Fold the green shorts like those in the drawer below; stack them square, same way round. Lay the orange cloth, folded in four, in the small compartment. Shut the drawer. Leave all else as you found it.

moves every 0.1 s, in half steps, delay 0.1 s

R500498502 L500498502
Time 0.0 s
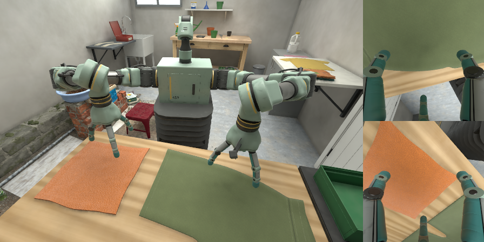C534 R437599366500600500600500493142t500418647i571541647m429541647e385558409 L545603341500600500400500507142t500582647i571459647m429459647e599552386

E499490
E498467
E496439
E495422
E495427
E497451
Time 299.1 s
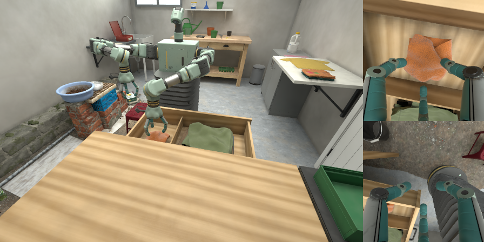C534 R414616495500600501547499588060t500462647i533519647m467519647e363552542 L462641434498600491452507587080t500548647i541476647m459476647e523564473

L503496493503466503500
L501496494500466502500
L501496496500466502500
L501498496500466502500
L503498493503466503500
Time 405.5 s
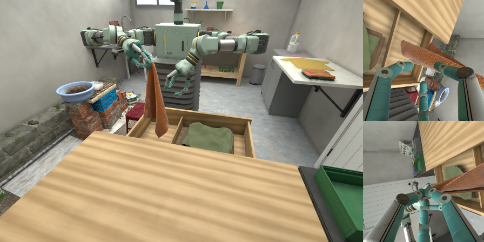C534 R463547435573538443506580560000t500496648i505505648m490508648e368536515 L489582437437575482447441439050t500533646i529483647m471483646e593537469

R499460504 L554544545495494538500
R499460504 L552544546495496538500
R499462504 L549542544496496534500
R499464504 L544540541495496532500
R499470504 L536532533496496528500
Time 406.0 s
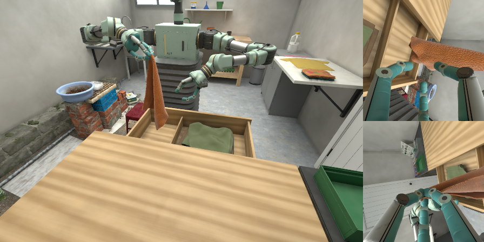C534 R463540436573538443506580560000t500496648i505505648m490508648e368532515 L500591446420555476467427440050t500533646i529483647m471483646e612551486

R499476504 L527526527497496521500
R499484504 L516514517499498513500
hold
R499496502
hold
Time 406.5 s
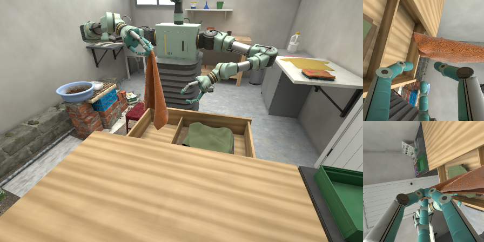C534 R463537436573538443506580560000t500496648i505505648m490508648e369530515 L504594449415547475476423440050t500533646i529483647m471483646e617554492

hold
hold
hold
R499498504 L497496505
R497498505
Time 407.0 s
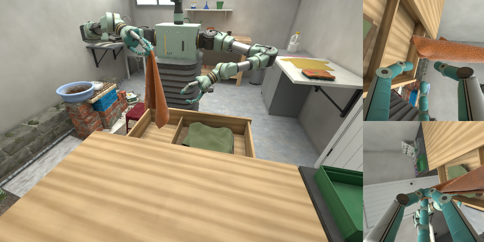C534 R463537436573538443506580560000t500496648i505505648m490508648e369531515 L504594449415547475476423440050t500533646i529483647m471483646e617554492

hold
hold
hold
hold
hold
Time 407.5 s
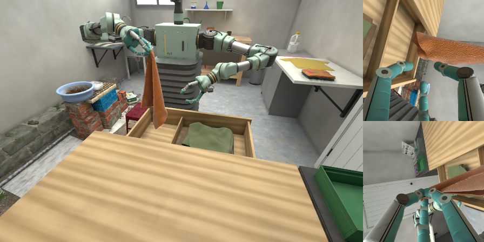C534 R463537436573538443506580560000t500496648i505505648m490508648e368531515 L503594449415547475476423440050t500533646i529483647m471483646e617554492

hold
hold
hold
hold
hold
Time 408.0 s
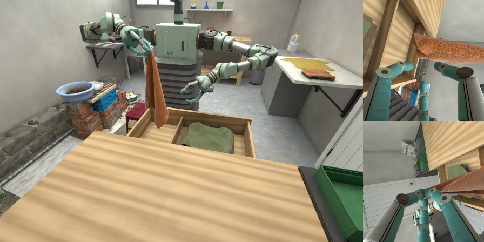C534 R463537436573538443506580560000t500496648i505505648m490508648e368531515 L503594449415547475476424440050t500533646i529483647m471483646e617554492

hold
hold
hold
hold
hold
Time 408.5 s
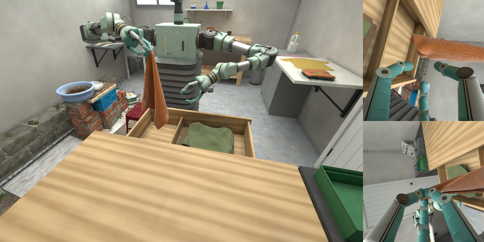C534 R463537436573538443506580560000t500496648i505505648m490508648e368531515 L503594449415547475476424440050t500533646i529483647m471483646e617554492

hold
hold
hold
hold
hold
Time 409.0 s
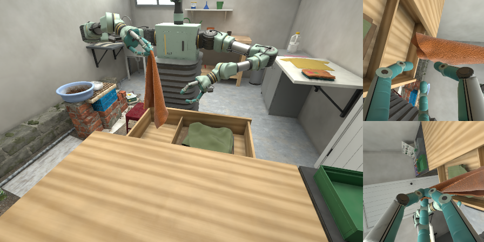C534 R463537436573538443506580560000t500496648i505505648m490508648e368531515 L503594449415547475476424440050t500533646i529483647m471483646e617554492

hold
hold
hold
hold
hold
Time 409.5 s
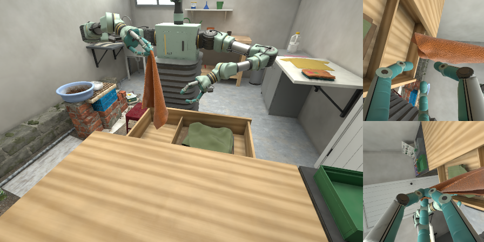C534 R463537436573538443506580560000t500496648i505505648m490508648e368531515 L503594449415547475476424440050t500533646i529483647m471483646e617554492

hold
hold
hold
hold
hold
